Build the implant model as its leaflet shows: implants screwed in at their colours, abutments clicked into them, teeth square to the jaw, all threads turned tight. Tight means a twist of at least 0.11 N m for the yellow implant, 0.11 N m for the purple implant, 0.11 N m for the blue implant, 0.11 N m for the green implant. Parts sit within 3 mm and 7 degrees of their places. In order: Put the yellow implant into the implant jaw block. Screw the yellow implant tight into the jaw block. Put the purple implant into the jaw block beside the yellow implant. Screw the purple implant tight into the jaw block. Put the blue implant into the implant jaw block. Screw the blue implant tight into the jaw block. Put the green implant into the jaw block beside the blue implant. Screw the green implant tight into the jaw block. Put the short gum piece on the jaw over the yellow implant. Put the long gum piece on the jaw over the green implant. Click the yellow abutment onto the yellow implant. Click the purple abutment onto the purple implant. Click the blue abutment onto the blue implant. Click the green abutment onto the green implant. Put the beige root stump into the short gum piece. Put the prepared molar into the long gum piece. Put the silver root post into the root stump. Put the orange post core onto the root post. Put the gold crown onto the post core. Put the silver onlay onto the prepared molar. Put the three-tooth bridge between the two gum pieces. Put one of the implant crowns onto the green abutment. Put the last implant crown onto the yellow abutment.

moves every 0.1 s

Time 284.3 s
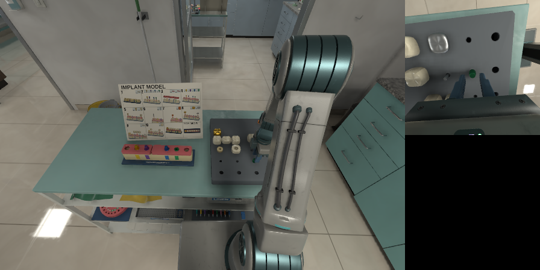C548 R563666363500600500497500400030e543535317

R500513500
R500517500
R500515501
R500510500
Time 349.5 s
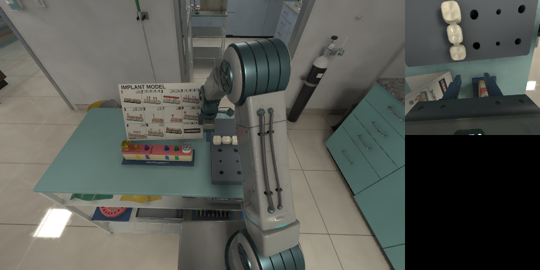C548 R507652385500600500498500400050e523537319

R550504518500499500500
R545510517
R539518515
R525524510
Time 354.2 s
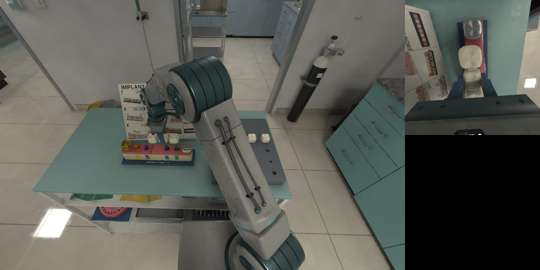C548 R453649378500600500498500400036e497544317

R470509494
R484507497
hold
hold
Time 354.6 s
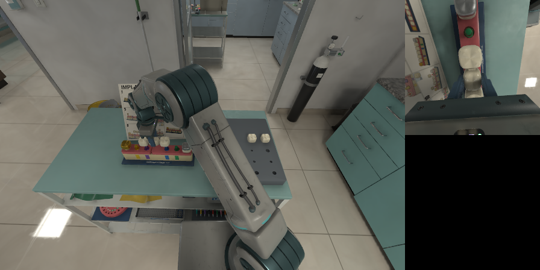C548 R445652376500600500497500400036e493548317

hold
hold
R500505501
R500510501
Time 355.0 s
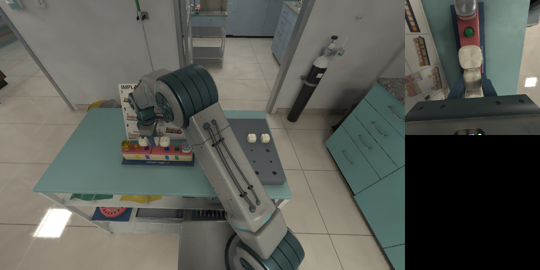C548 R445652376500600500497500400036e492548317

R500515501
R500516500
R501516500
R501515500
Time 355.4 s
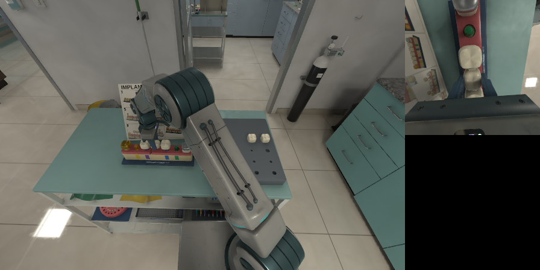C548 R445658376500600500497500400036e491551319

R501513500
R500509501
R500504500
hold
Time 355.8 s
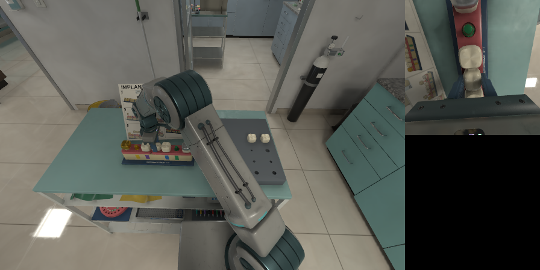C548 R445662376500600500498500400036e490552321

hold
R500500500
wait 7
R500500500500500500512
hold
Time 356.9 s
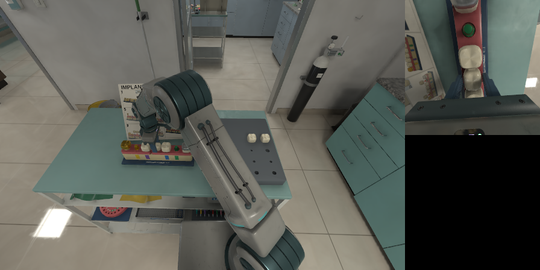C548 R445662376500600500498500400043e490552321

hold
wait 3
R501488500
R504476501
R520473504
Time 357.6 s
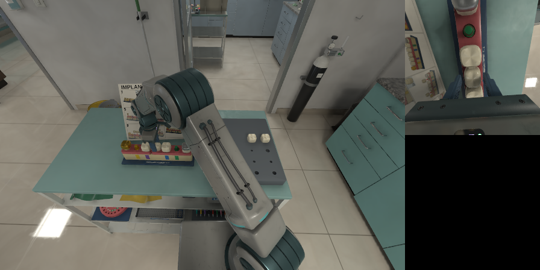C548 R445658376500600500498500400048e492550319

R539480506
R553489508
R557495508
R558499508500499500500
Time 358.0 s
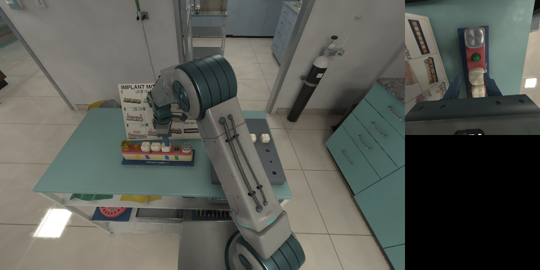C548 R460652379500600500498500400048e502543318

R559500509
R560500509
R559500509
R558500509
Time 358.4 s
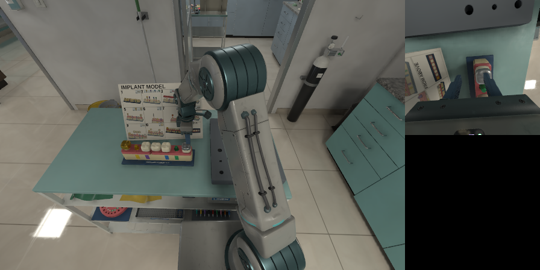C548 R487652383500600500498500400048e514539319

R558500509500500500508e523495501
R559500509
R559499508
R559499509
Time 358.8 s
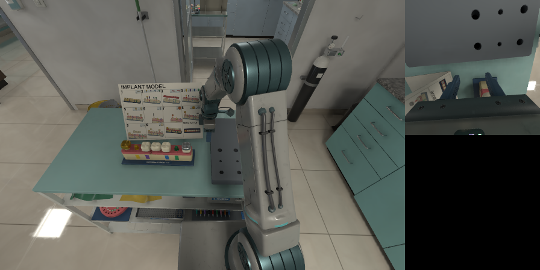C548 R507652386500600500499500400056e524537320

R559500509
R558501509
R558500509
R558500509
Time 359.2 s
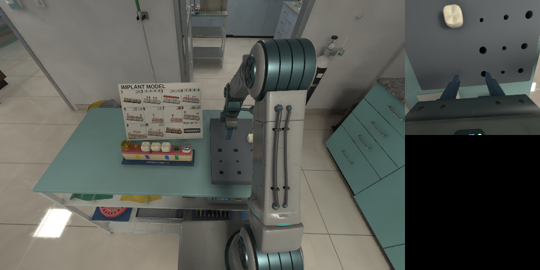C548 R534652389500600500499500400056e534537322

R559500509
R558500509
R558500509e523507508
R558500509e523509508
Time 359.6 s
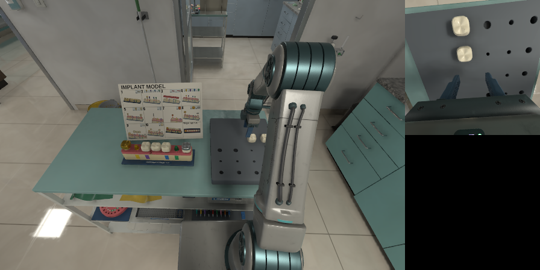C548 R554652393500600500499500400056e544540325

R558502509e525511509
R554510508e526515511
R547517507e525517514
R531524504e518517514
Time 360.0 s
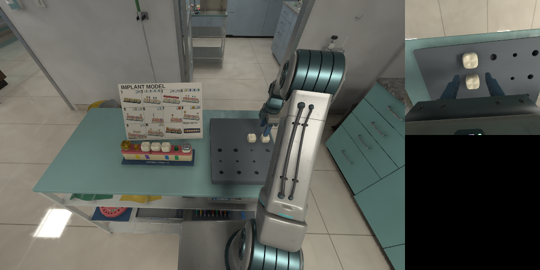C548 R579656396500600500498500400056e554546329

R517525503501500500500e511515512
R505518501
hold
hold
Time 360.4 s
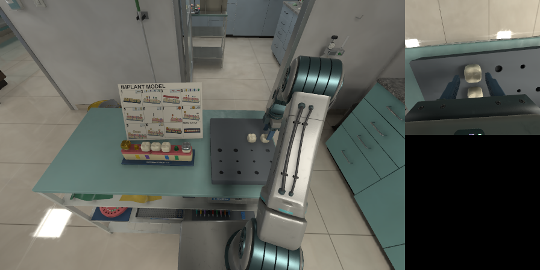C548 R583663397500600500499500400056e557550332

hold
R500500500
R500502500500499500500
R499504499499498500500
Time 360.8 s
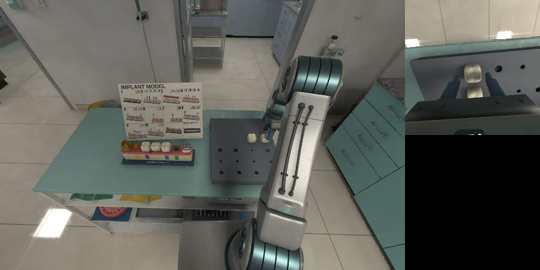C548 R583663397500600500499500400056e557550332

R499508499499498500500
R499512500
R500515500
R500516500
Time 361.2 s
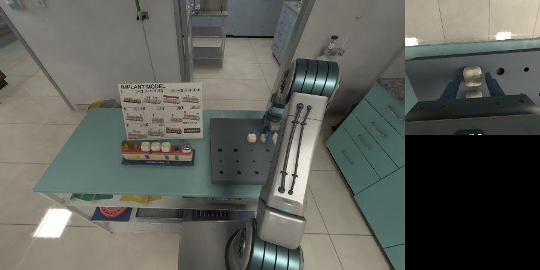C548 R583668397500600499501499400056e558552334

R500512500
R500507500
hold
hold
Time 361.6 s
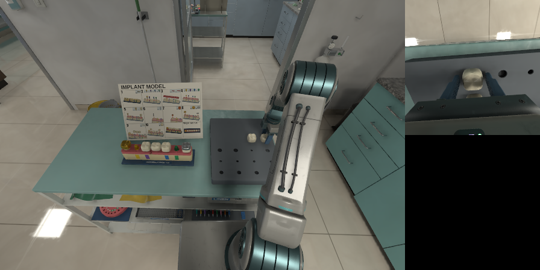C548 R583670397500600500501500400056e559554336

R500500500500500500460
R500500500500500500460
R500500500500500500460
R500500500500500500490
R500500500500500500490
R500500500500500500490
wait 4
R500487500
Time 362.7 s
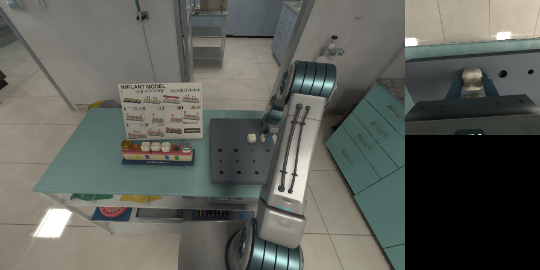C548 R583670397500600500501500400041e559554336

R499473500
R498458499
R493452498
R481453497
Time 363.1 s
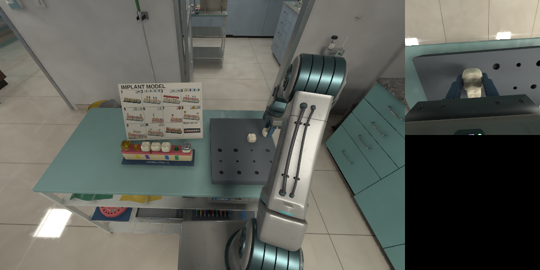C548 R582656396500600500500500400041e556546330

R467460494
R454476491
R448489490
R445498490
